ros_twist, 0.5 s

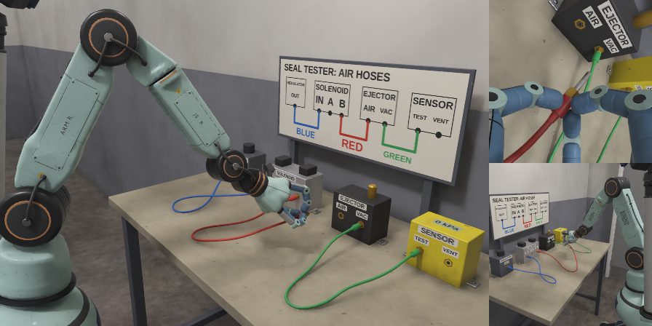R 515 -226 948, 75 -27 -61, 1 -91 41, 10, tips 0 -17 132, 8 5 131, -10 7 131. Base. Camera -160 -843 1388, 59 75 -32, 79 -62 0

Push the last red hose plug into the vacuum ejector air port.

twist: {linear: {x: 0.080, y: -0.003, z: -0.058}, angular: {x: 0.05, y: 0.26, z: 0.54}}
gripper: {position: 0.000}
thumb: {thumb_x: 0.000, thumb_y: -0.002, thumb_z: 0.001}
index: {index_x: 0.004, index_y: 0.002, index_z: 0.004}
middle: {middle_x: -0.003, middle_y: 0.001, middle_z: 0.003}
cmd_vel: {linear: {x: 0.000, y: 0.000}, angular: {z: 0.000}}
